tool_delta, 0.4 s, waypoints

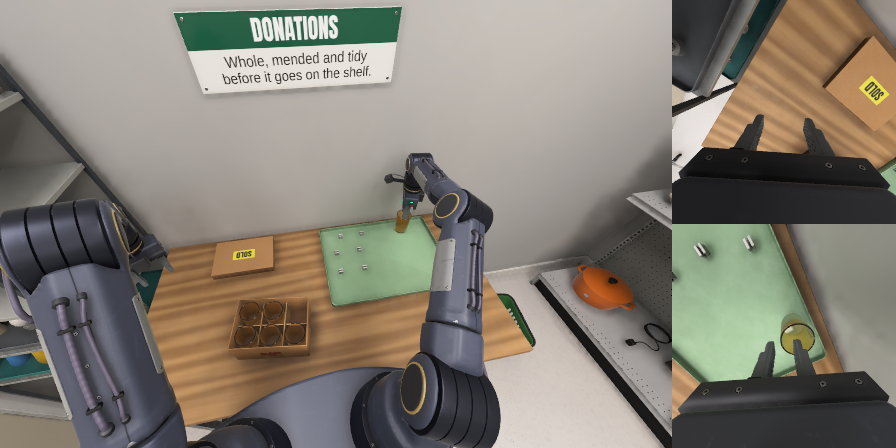R 269 673 679, 1 100 2, 22 -2 98, 26. L -505 607 364, 0 100 0, 74 0 68, 57. Base. Head -15 47. Camera 799, 0 74 68, 100 0 0

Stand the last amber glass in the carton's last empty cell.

R498496540 B500500500
